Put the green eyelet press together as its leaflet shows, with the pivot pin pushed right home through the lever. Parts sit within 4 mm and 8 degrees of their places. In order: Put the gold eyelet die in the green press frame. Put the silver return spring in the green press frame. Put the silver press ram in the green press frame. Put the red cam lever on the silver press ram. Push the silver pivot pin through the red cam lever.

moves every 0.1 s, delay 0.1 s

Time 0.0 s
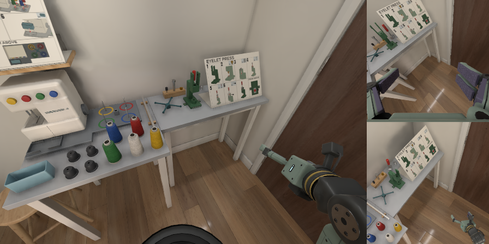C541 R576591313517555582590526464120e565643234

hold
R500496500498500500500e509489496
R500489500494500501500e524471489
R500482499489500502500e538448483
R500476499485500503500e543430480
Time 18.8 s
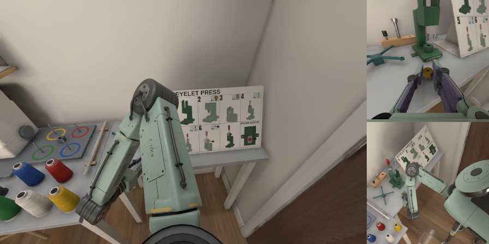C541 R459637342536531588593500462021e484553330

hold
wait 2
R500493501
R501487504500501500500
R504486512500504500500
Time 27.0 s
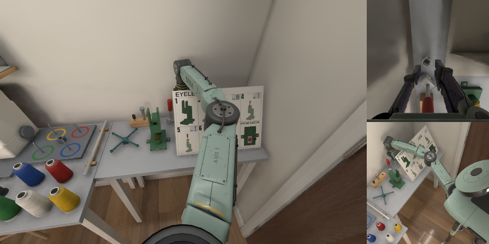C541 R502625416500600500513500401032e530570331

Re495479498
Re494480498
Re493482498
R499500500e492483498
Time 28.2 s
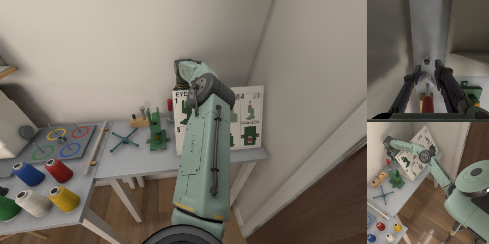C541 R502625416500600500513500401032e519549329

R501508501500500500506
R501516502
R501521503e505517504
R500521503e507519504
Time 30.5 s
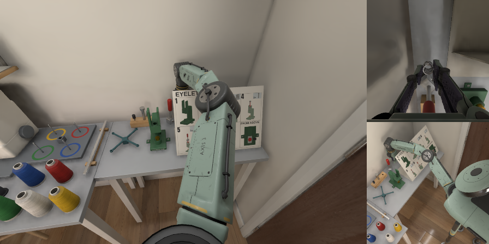C541 R500626416499600502511502401023e525555329

R486455488506507502500e522481486
R485454488506507503500e521486487
R486454488506507503500e518492490
R485453488506507503500e516495491
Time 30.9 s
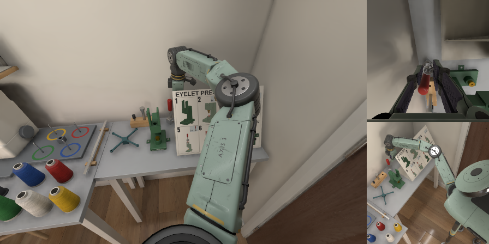C541 R494606411497599512500512401023e535547323

R485454486506506502500e513498493
R485457483505505502500e512501494
R484460480505504502500e511504496
R483464476505503501500e510501495
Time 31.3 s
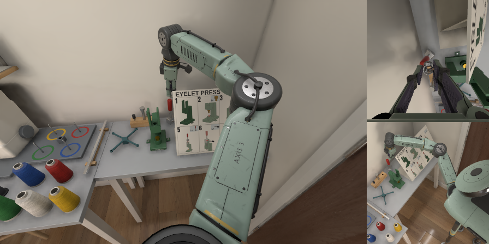C541 R488586404495597522491521403023e541546319

R483470471505501500500
R482478466504498499500
R484489463503495499500e512502493
R485500460501493498500e513509495
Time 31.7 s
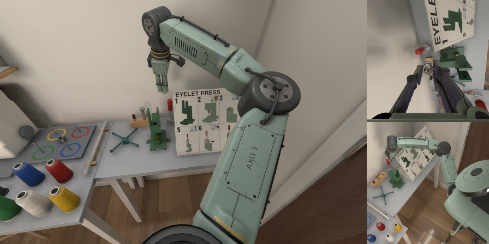C541 R480574391495595530491529405023e546543316

R485508457500491497500e512505494
R486511456500490496500e511501493
R487512458500490496500e509501494
R490510469499492497500e506501496
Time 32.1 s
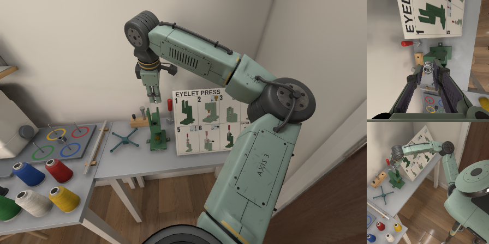C541 R475576375496595532503532405023e552545312

R493507479499494498500e503500498
R496504490
hold
hold
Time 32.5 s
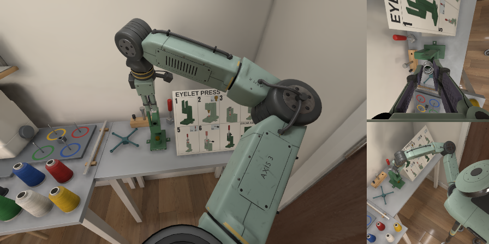C541 R472579365496595532512532406023e554545311

hold
R500500499499500500500
hold
R500500500
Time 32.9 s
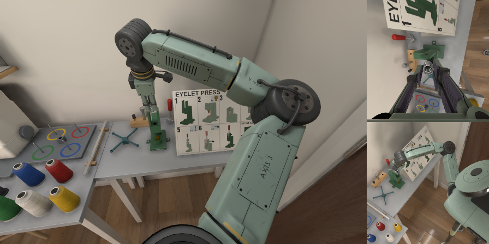C541 R472579365496595530512531406023e554545311

hold
R500502501
R500510502
R500519502
R500527503
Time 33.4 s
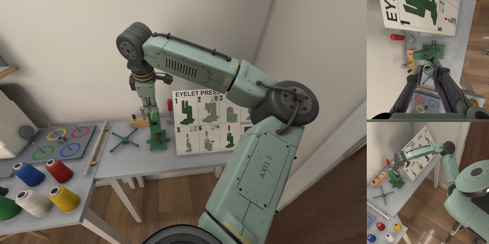C541 R472582365496595530512531406023e554546312

R500531504e504512502
R499529505
R499525504
R499519502
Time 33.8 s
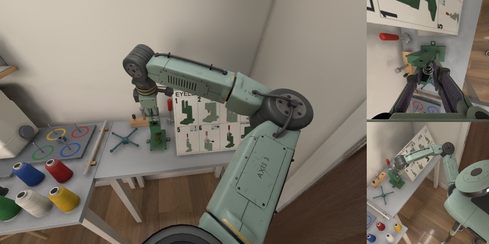C541 R471594367496595530512531406023e555552313

R500513502
R500506501
R500502500
hold
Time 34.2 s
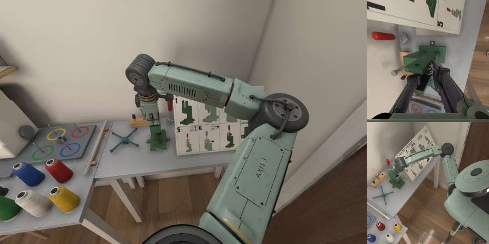C541 R471599368496595530512531406023e556555314

hold
R500500500500500500525
hold
hold
hold
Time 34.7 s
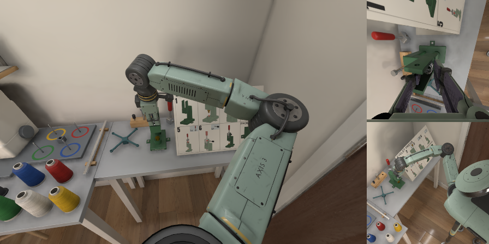C541 R471599368496595530512531406032e556555314

hold
hold
hold
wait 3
R501489500501500500496
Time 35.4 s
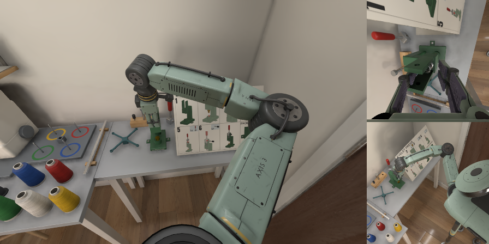C541 R471599368496595530512531406049e556555314

R501477499e499488496
R501466496e498483495
R500462494e497482495
R499469497499501500500e494485498
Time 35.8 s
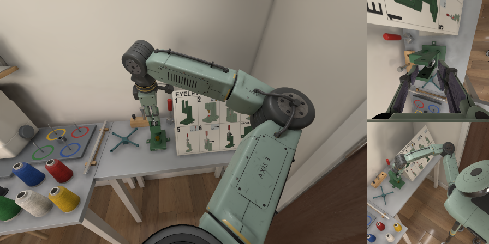C541 R472588366496595531512532406044e555551313

R496480503498502501500e491490502
R491491515497505502500e485495509
R487498525495508503500e477498515
R481502535493511504500e468501521
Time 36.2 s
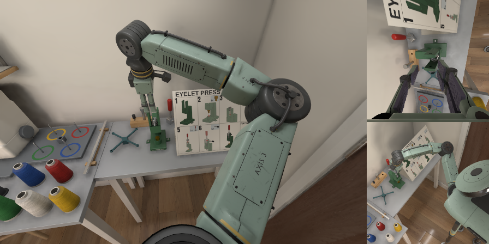C541 R469580370495596528506528404045e551546314

R478505542492513505500e461505524
R477511544492514505500e459509524
R477519542493514505500e459513522
R479526539494513505500e463516519
